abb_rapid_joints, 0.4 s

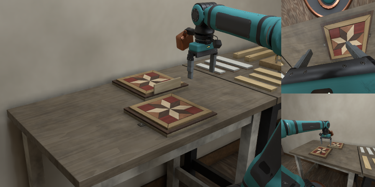R joints 9 -26 116 0 90 -14, 388 -51 175, 0 0 -100, -9 100 0, 110. Base. Camera -562 841 615, 78 -50 -38, -54 -84 0
MoveAbsJ [8.8,-25.8,115.9,-0.1,89.7,-14.1], vmax, fine, tool0;
g_MoveTo 110.0;
Set_base [0.0,0.0,0.0];

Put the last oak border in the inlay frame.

Stop;
